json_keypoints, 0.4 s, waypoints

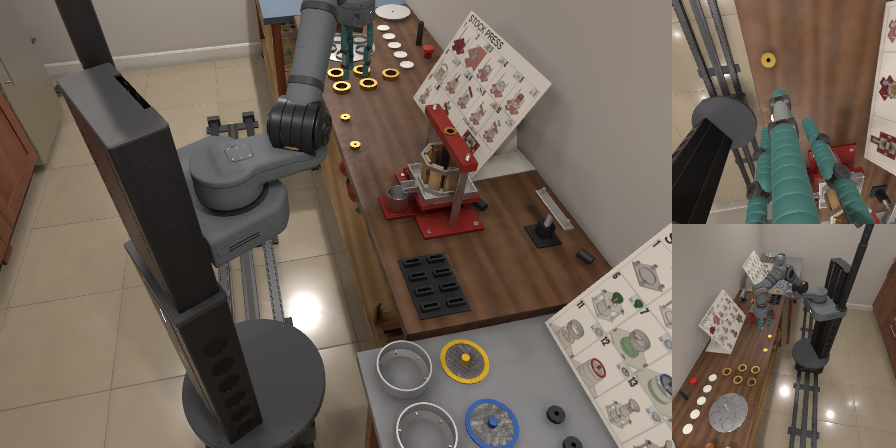R 567 221 989, 0 -1 -100, 99 15 0, 46. Base. Camera -219 -708 1648, 42 55 -72, 79 -62 -1
{"arm": {"points": [567.7, 222.7, 1108.7, 534.5, 216.5, 988.8, 600.0, 226.5, 988.5]}, "base": [0.0, 0.0, 0.000]}

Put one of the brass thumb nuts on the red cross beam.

{"arm": {"points": [572.7, 265.3, 968.3, 540.5, 257.9, 848.3, 605.1, 272.5, 848.3]}, "base": [0.0, 0.1, 0.000]}
